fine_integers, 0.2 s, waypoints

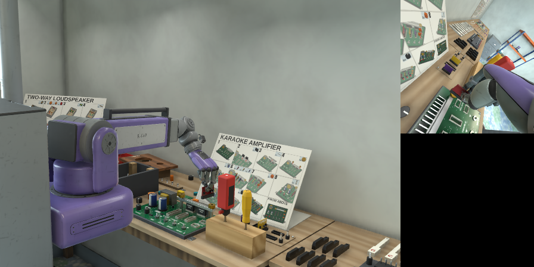R 571 25 135, 0 -1 -100, 1 -100 1, 0, tips 15 42 122, 23 54 121, 5 53 123, -8 28 65, -17 31 57. Base. Camera -557 -982 646, 72 67 -21, 69 -73 3
57132,2484,13510,31338,200,24,0,1516,4183,12189,2313,5395,12092,530,5313,12265,-804,2837,6514,-1695,3125,5675,0,0,0

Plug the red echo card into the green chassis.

54471,7775,13433,31409,200,-78,0,1833,6312,11146,2203,4613,11800,534,4240,11689,-814,2843,6382,-1601,3066,5832,-10,-20,0
